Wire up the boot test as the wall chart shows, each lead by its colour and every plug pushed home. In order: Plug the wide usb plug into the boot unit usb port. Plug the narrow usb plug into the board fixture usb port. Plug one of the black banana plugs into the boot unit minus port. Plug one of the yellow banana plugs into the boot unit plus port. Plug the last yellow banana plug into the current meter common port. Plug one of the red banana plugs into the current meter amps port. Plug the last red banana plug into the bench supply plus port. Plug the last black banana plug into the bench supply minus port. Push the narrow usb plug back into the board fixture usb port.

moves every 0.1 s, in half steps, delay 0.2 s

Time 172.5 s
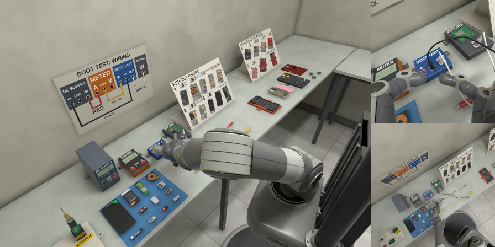C540 R462702451460559570591532526021t500476658i530623658m500521660r470622659e516588342

R512498500465506501500r500503498
R512498500469506500500r500502498
R513500498472506499500r500503498
R515500499472506499500
R515500497472508499500r500504497
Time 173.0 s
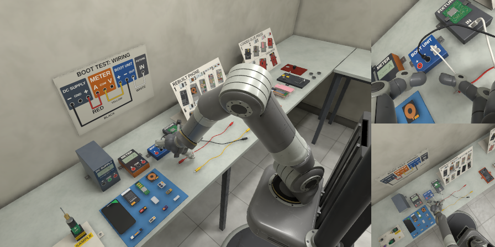C540 R466703451462577551592539510021t500476658i530623658m500521660r470623658e530571368

R515498497472508497500r500502498
R515498497472506497500r500501499
R517498497472506497500
R523498496466510495500i500502498e528494546
R533500490454516493500e519498540
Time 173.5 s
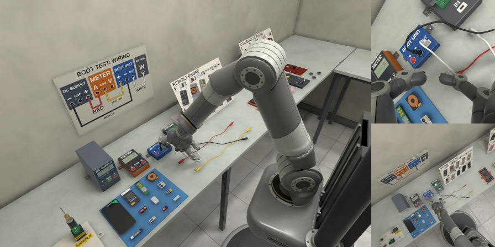C540 R470703450467589532593537493021t500476658i530623658m500521660r470625657e541566385

R540500483449522492500
R547498481447526492500r500500499
R552500475449530490500
R556502472453534489500
R566506466458538488500r500502498
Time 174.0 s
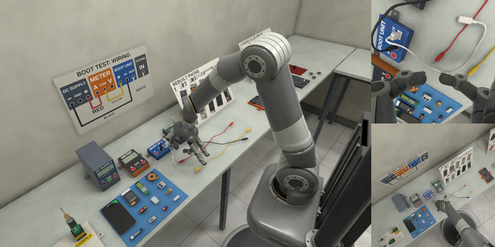C540 R482702444476597495589520459021t500476658i530623659m500521660r470623659e545566394

R573508461461542488500r500503497
R567514460469538490500r500503497
R553524468480530490500
R535530478489518494500r500503497
R516530491496506497500r500503497
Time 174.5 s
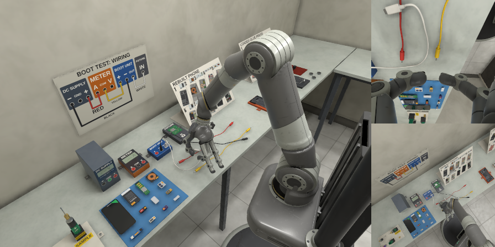C540 R499705434479594473569495428021t500476658i530623659m500521660r470619662e547566396

R504526499498502498500r500503497
R500518500r500503497
R500510500r500503497
hold
hold
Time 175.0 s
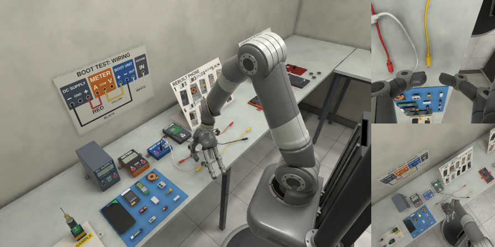C540 R501711433480594472566492426021t500476658i530623659m500521660r470617664e544568399

hold
R497518504500498500500r500506495
R496538509
R494546509500498500500
R497542506r500505496
R500532502r500505496
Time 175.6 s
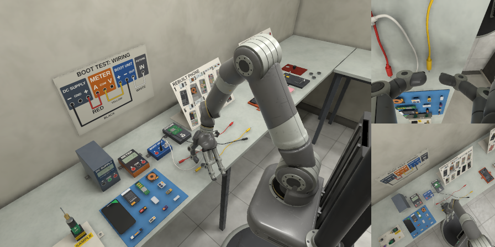C540 R501717434480594471567492426021t500476658i530623659m500521660r470618663e539572404

R500522502r500505496
R500516500r500504496
R500512500r500503497
R502510498t500500501
R502508498t500503501i500502498m500496500
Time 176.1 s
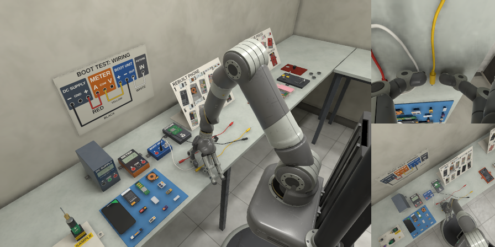C540 R500724435480594472568493427021t500477657i530623659m500521660r470623659e535575407

Rt500503502m500495500
Rt500500502m500495500
Rt500498502m500495500
Rt500497501m500495500
Rt500498501m500495500
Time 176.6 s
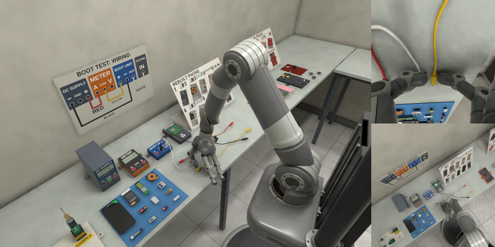C540 R500724435479594473568494427014t500478657i530622659m500516660r470624657e535575407

Rm500495500
Rm500495500
Rm500495500
Rm500495500
Rm500495500
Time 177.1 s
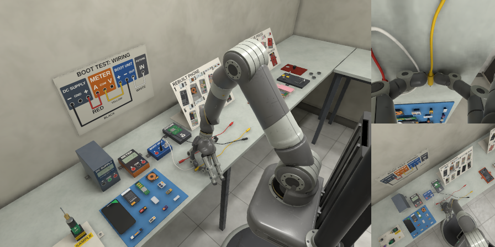C540 R500724435479594472568493427009t500477656i530622660m500509660r470624657e535575407

Rt500504500i500502498m500494496r500499501
Rt500512496i500499501m500484489r500494505
Rt500517493i500495504m500477483r500493506
Ri500493505m500478484r500492506
R503500496t500517493i500493505m500477484r500492506
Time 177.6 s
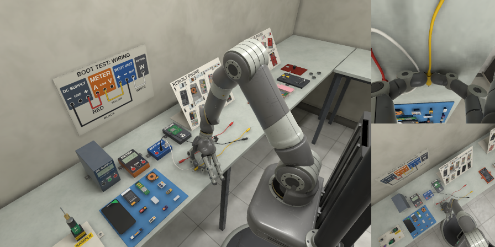C540 R500724435479594472568493427004t500478656i530621661m500506660r470622659e535575407

R503494496t500517492i500492506m500476482r500492506
R502488498t500518491i500492505m500474481r500492505
R502482500t500517491i500492505m500474481r500492505
R500476500t500514493i500492505m500478485r500492505
R500470498t500510495i500492505m500483489r500492505
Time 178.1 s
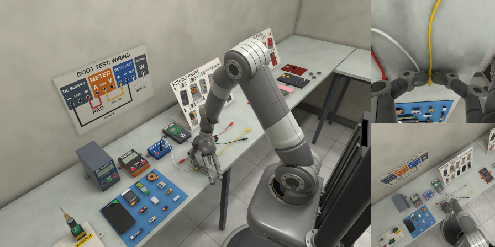C540 R500722435480594472568493427004t500480658i530609669m500507661r470610668e537573405

R500466500i500492504r500492505
R500470500i500495502m500484490r500492504
R500482500
Ri500497501
Ri500496502r500497501
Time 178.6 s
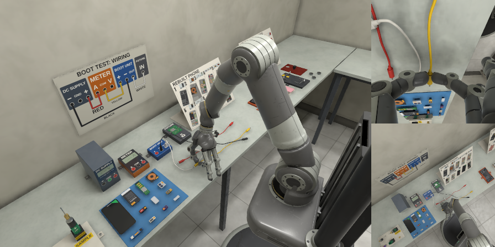C540 R500714434480594472568493427003t500480658i530598675m500507662r470598675e541570401

hold
R500498500
R500492500
R498482500
R495462495500498500500
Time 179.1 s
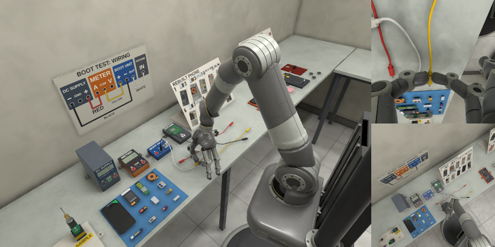C540 R500713434480594472568492427003t500480658i530595677m500507662r470594676e541569401

R487448485500494498500
R468440463503486493500t500511494m500482488
R452442442508476489500t500513493m500480486
R446456434512472488500t500514492m500477484
R447468439515470487500t500516491m500475482
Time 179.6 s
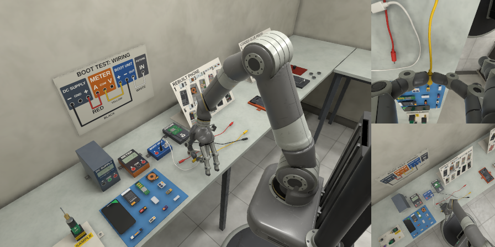C540 R495701429485595473573492432003t500480658i530594677m500507662r470594676e548564390

R449478445515468487500
R451484450516470489500t500512493i500497501m500480486r500497501
R453488450520470492500t500510495m500484489
R454490452522470494500i500499500r500499501
R455490457523472496500r500501500
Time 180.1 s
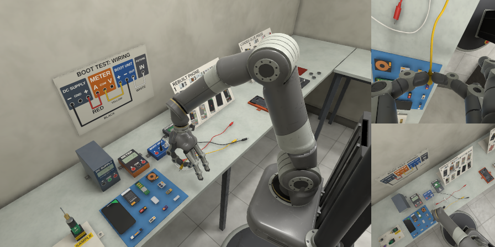C540 R482693413503599486589491455003t500480658i530593677m500507662r470593677e546564381

R455490459523474496500t500512493i500502499m500481487
R455492461525476497500t500510494m500484489
R454492467527476499500e487506475
R453490479528476501500t500511494m500482488r500501499e486506477
R454486493528476501500t500512493m500480486e482508468
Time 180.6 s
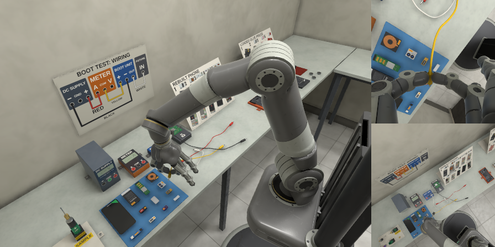C540 R469691402507599511597495478003t500480659i530593677m500507662r470593677e541565373

R463486513530478502500t500511494m500482488e486508457
R472488531530480504500t500513493m500480486e492508447
R484490542528482503500t500514492m500477484e497508442
R492492543527484505500t500516490m500475481e500510437
R496494540527486505500t500518489m500472478e500514429
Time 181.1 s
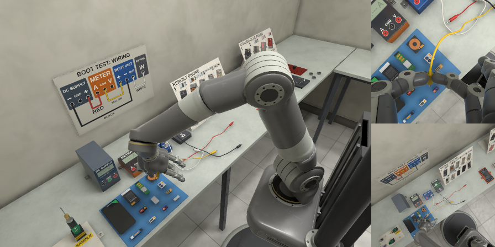C540 R458687405500593538600500499003t500480659i530594677m500507662r470594676e538568361

R498494540527486505500t500519488i500501500m500470476e497520422
R499496545527486505500e492528415
R499498549529486506500e487544402
R498498555533486506500e481562390
R497498556533486506500e475578387
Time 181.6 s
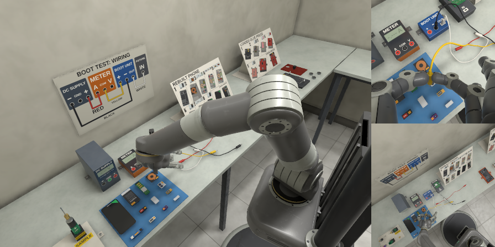C540 R457685418489580559599503513003t500480659i530595676m500507662r470594676e536574339

R497500558533486508500e468592392
R496502560533488508500e462604403
R494504560531490508500e455614418
R492508564531490508500e447624435
R490514571531488508500
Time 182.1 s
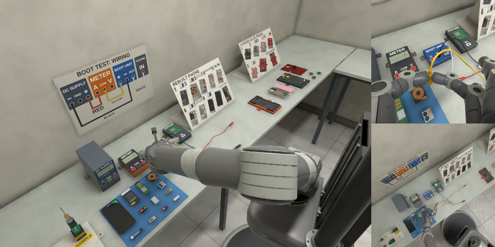C540 R455685433476558578596503527003t500480659i530595676m500507662r470594676e527599313

R487524575529490508500
R483540578525492507500
R484554572522492504500e436636514
R492562549514496503500e456604518
R499558524
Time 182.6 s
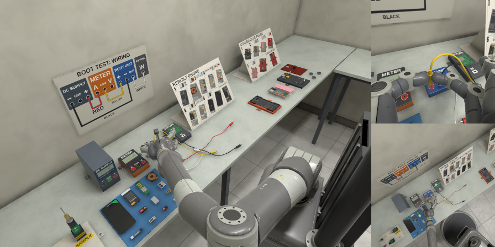C540 R449692453466535587593500537003t500480659i530595677m500507662r470594676e509636309

R502544509
R503532505t500520488
R502520502t500517490i500498501m500474481r500498501e495510505
R502512500t500513493i500495502m500479486r500495502e498500502
Rt500511494i500496501m500482489r500496502e500500500
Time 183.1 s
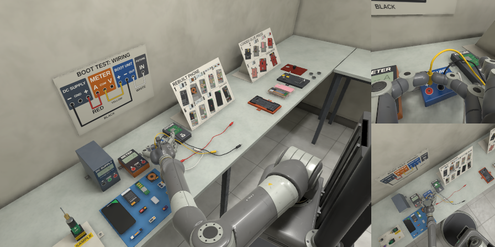C540 R449704458464531588593500538003t500480659i530595677m500507662r470594676e506648310

Ri500499500r500499501
Ri500502499r500502499
hold
R500502502
R498508502502500500500
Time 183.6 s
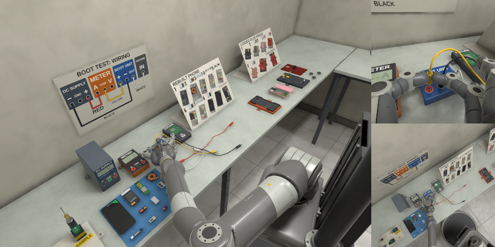C540 R449705457464531588593500538003t500480659i530592677m500507662r470592677e506648310

R498512500504502503500
R498514500i500502499r500502500
R498512500502500500500e500516500
R500510502e498510500
R500510500e498506502
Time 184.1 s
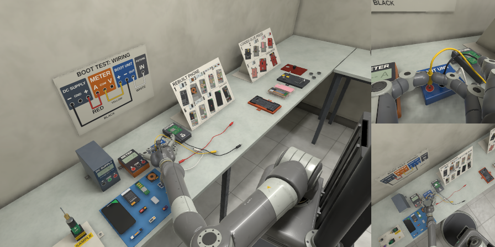C540 R448708458465529589593500537003t500480659i530593677m500507662r470594676e506654310

R500510500e498502502
R500508500m500482488e500502500
R500506500t500513493m500479486e500500498
Rt500515491m500477483e500502500
Rt500517490m500474481
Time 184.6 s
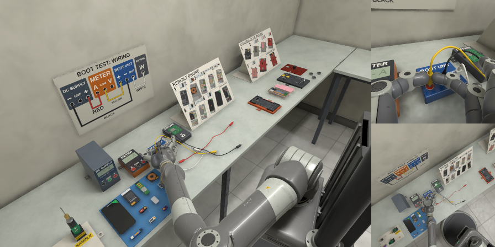C540 R448710458465529589593500537003t500480659i530594676m500507662r470595677e506655310

Rt500518489m500472478
Rt500520487m500469475
R502508500
R502512500e497502504
R500512500e495504503
R498512500e500508500
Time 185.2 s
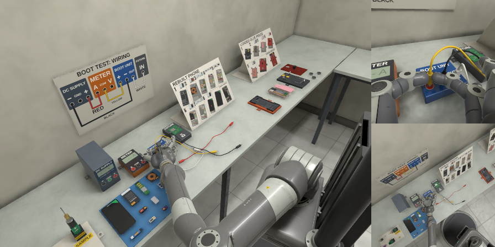C540 R448710458465529589593500537003t500480659i530594676m500507662r470595677e505655310

R498514500e500510500
R498516500e500512500
R498518500e500512500
R500518500e500510500
R500516500e500510500
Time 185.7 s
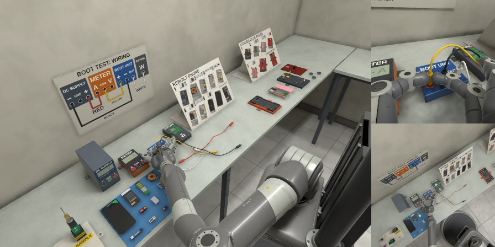C540 R448712458465529589593500537003t500481659i530594676m500507662r470595677e505657310

R500520500e500512500
Re500512502
R500516500
R500508500
R500502500
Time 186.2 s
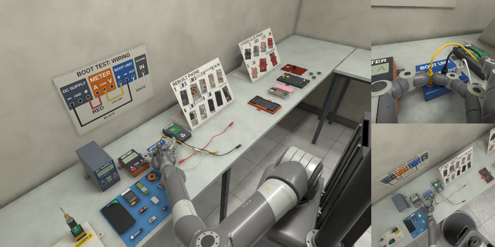C540 R448712458464528589593501537003t500481659i530594676m500507662r470595677e505657310

hold
hold
R500504502
R500508500t500520488
Rt500515491i500508496m500479483r500508496
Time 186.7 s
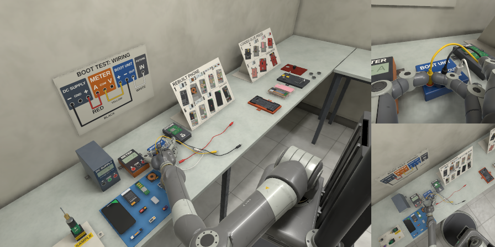C540 R448712458465529589593500537003t500481659i530594676m500507662r470595677e505656310

Rt500503496i500517491m500499493r500520488
Rt500495499i500525484m500514497r500521487
Rt500493500m500517498r500516489
Rt500492502i500514490m500518501r500514490
Rt500496500i500507495m500508501r500510492
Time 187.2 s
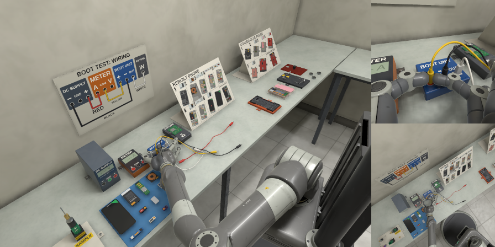C540 R448714458465529589593500537014t500478658i530616664m500516659r470615665e505657310

Ri500505496
R500498500m500499500
R504494491r500504496
R509488477r500503497
R513478466
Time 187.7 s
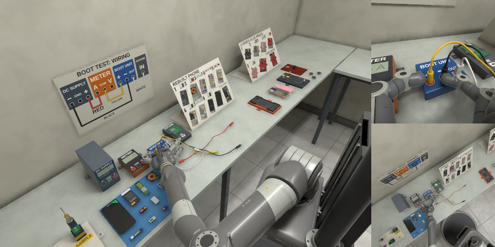C540 R449713457465529589593500537026t500474657i530624657m500524660r470621661e506657309

R515468462
R515464464r500503497
R514464470
R507478483r500503497
Rr500503497
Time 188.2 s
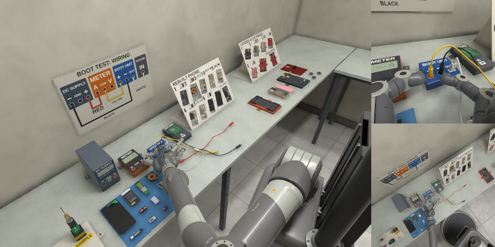C540 R453704447464529589593500537026t500474657i530625657m500524660r470619662e515650301

Rr500503497
Rr500503497
R500498500t500502500m500498500r500507494
R501494496t500503499i500498502m500495498r500506494
R503488493t500502500i500501500m500498500r500507493
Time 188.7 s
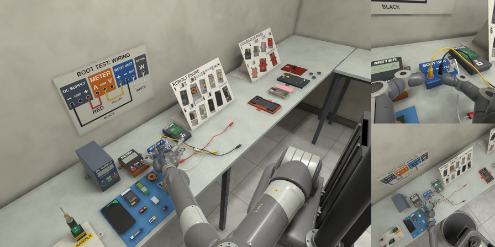C540 R453704447465529589593500537026t500474657i530625657m500523660r470617663e515650300

R509480494499496494500t500504499i500498502m500494498r500503497
R513476498499490485500t500501501i500500499m500501502r500505496
R518480514496486477500t500503499i500498502m500495499r500504497
R521488527495484473500t500499501i500504496m500503502r500505496
R524494531492482470500i500503497m500502501
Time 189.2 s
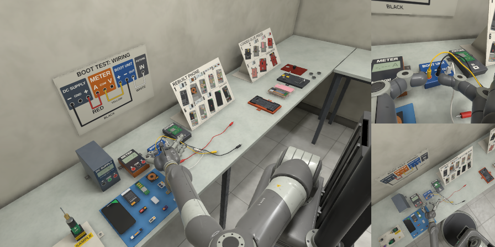C540 R456699446462534586590491543018t500477657i530621661m500519659r470621660e515634303

R529496530488482469500i500504496r500502498
R531496530486482469500i500504496
R535498529486484469500i500503497r500502498
R541500528484484466500r500503497
R543500529483484464500i500503497
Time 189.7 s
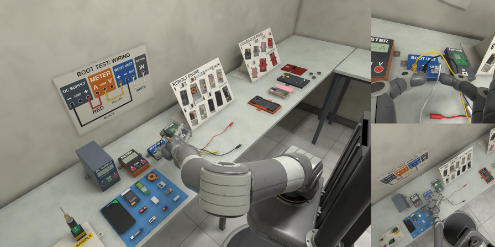C540 R464698454462554575575470559021t500477658i530621660m500521660r470622659e513600328

R547500530481484464500i500503497
R552500526481482464500
R553500522481482464500i500503497
R549500520482484468500i500503497
R545500519485486471500i500503497
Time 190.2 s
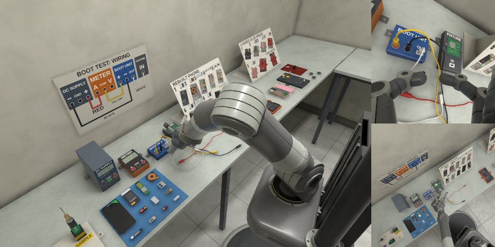C540 R478699461473576559551459576021t500477658i530619662m500521660r470622659e526574360

R548500517485486471500i500507494
R552502514483484470500e555476574
R558502515483482470500i500507494e542486557
R563504512484478468500e533490549
R577506513483472464500e530492547
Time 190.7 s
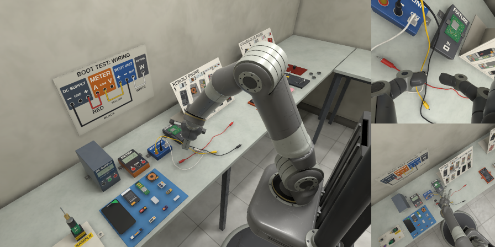C540 R493700466489589545526459588021t500477658i530624658m500521660r470622659e540566381

R595508514479468459500
R603510514479464459500
R608510511483462462500
R615512506485460464500
R618514501486458467500
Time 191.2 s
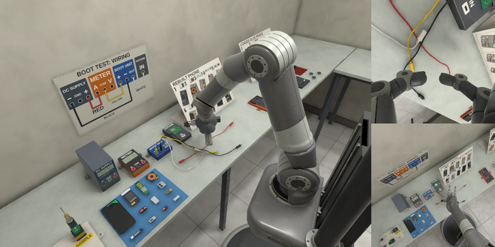C540 R519702469511595529483473595021t500476658i530625657m500521660r470622659e548564391

R614514500489458473500
R604516498492462478500
R582516496495472485500
R554518496496482491500
R527522497
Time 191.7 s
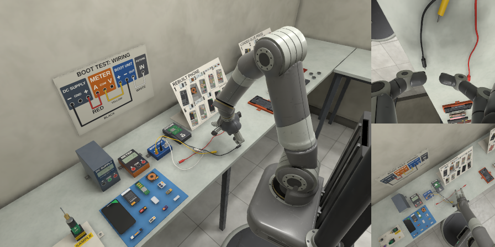C540 R549706469522594526445490583021t500476658i530625657m500521660r470622659e554563394

R508524500
R500518500500500498500
R498510500
R500504500
hold
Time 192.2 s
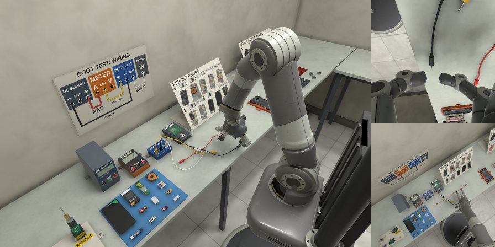C540 R552711468523594526442492581021t500476658i530625657m500521660r470622659e551565397

hold
R500520500
R500540500500498500500
R498546502
R498540502500498500500
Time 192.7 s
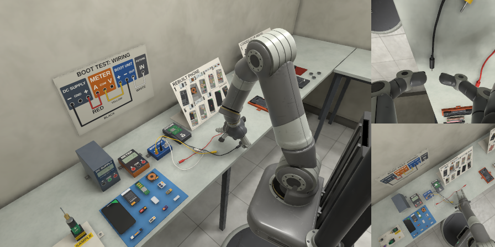C540 R552716468523594526442492581021t500476658i530625657m500521660r470622659e547567400

R500530500
R500522500
R500516500
R500512500
R498508500t500504501m500496500r500502498
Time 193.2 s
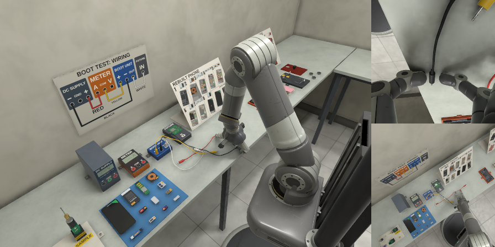C540 R552724468524594526441493580021t500477657i530625657m500521660r470622659e539572405

Rm500495500
Rm500495500
Rt500502502m500495500r500503497
Rt500502502m500495500
Rm500495500
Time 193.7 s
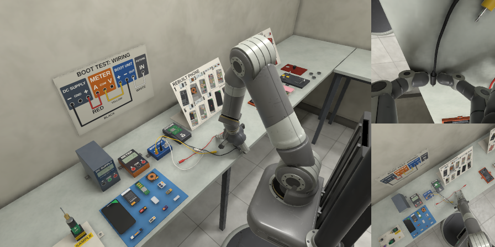C540 R552724468524594525441493580012t500481656i530625657m500516660r470621660e539572405

Rt500503501m500495500
Rt500503501m500495500
Rt500501500m500495497
Rt500507496i500497503m500485490r500500499
Ri500494505m500486491r500498502
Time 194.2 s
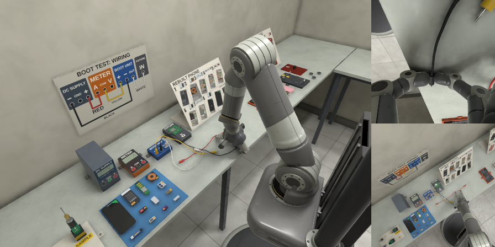C540 R552724468523594526441493580005t500482657i530625657m500511661r470621660e540572405

R500500502t500508497i500493506m500486492r500497502
R500492502t500509497i500494505m500485492r500498501
R500486502t500510496i500493505m500484491r500498501
R500482500i500493505r500499501
R500476500t500508496i500492506m500486492r500499501
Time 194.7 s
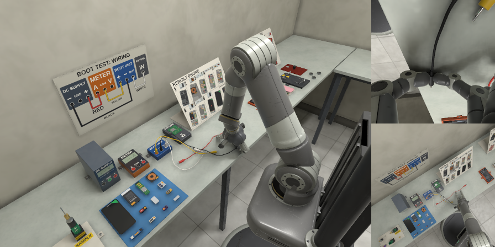C540 R552723468523594526441492580004t500483657i530617664m500510660r470611668e541571404

R500470500i500492505r500499500
R500466500i500492505r500498501
R500468500
R500482500i500494503r500494503
Ri500494503r500494504
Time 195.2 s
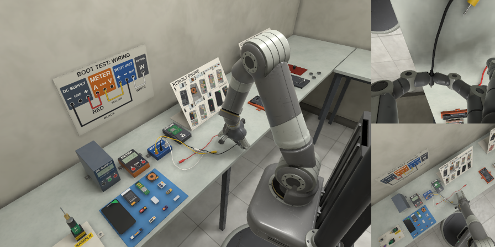C540 R552715468523594526441492580004t500483658i530605671m500510661r470609670e548566399

Ri500494503r500494504
Ri500494503r500495503
R500498500i500495502r500499501
R500492500
R500484500
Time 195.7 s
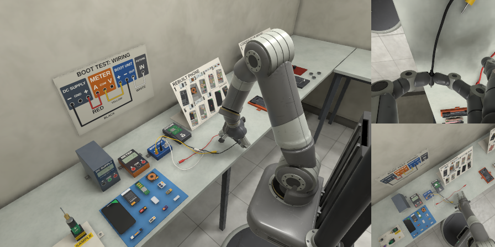C540 R552714468523594526441492580004t500483658i530597675m500510661r470601674e548566398

R500470502500504500500i500499500r500504497
R500456508502508500500
R502438523502516500500
R500426541500526502500t500510494m500484490r500499500
R495428556500532502500t500512493m500481488r500496502
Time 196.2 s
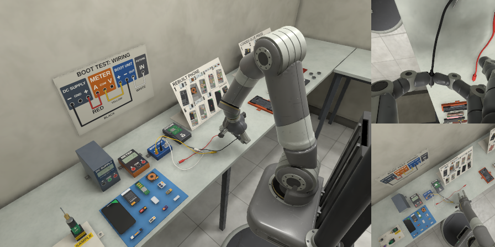C540 R552703471525594526447491584004t500483658i530594676m500510661r470606671e556562394

R490440563500536502500t500514492m500479486r500495503
R482452570499536504500t500515491m500476484r500495503
R475462575497536504500t500517489m500474481r500496502
R465474575497534504500m500472480
R453488572499534504500t500518488m500471479
